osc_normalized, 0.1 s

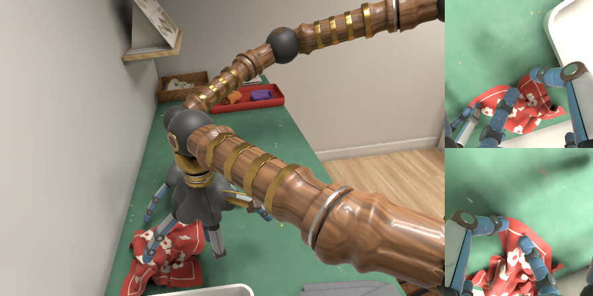R 819 -124 26, -3 25 -97, -14 96 25, 27, tips 0 -35 178, 141 0 160, 0 12 179, -140 0 160. L 766 73 122, 0 -3 -100, -26 97 -3, 29, tips 0 37 179, 139 0 161, 0 -12 179, -140 0 160. Base. Camera 718 533 644, 0 -85 -52, -99 7 -10

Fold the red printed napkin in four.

[-0.004, 0.005, -0.006, -0.042, -0.002, 0.036, 0.67, 0.000, -0.007, 0.005, 0.000, 0.000, 0.000, 0.000, 0.000, 0.000, 0.000, 0.000, 0.000, 0.061, -0.035, -0.032, 0.012, 0.005, -0.045, 0.70, 0.000, 0.000, 0.000, 0.000, 0.000, 0.000, 0.000, 0.000, 0.000, 0.000, 0.000, 0.000, 0.000, 0.000, 0.000]
